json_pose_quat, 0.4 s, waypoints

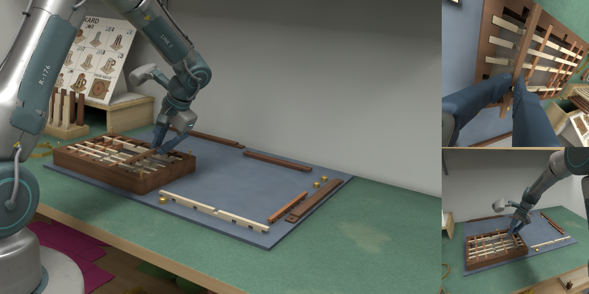R 559 87 89, 5 45 -89, -1 89 45, 8. Base. Camera -371 -695 506, 80 51 -32, 55 -83 6
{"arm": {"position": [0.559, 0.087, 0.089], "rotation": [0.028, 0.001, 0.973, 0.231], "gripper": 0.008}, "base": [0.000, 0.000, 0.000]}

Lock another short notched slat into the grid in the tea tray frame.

{"arm": {"position": [0.558, 0.087, 0.080], "rotation": [0.021, -0.002, 0.974, 0.227], "gripper": 0.000}}
